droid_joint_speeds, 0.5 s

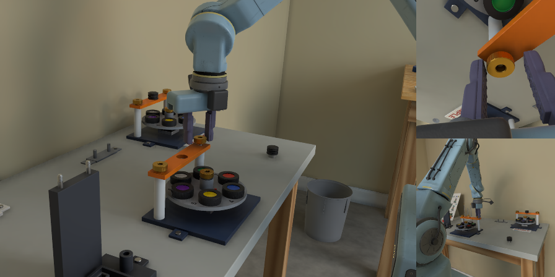R joints -5 33 19 100 -29 57 -131, 548 162 112, 0 0 -100, 55 83 0, 34. Torso joints 507. Base. Camera 224 867 367, 39 -86 -32, -90 -43 5

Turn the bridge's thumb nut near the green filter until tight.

[-0.11, -0.01, -0.13, -0.01, 0.09, -0.01, 0.47, 0.76, 0.000, 0.000, 0.000, 0.000]
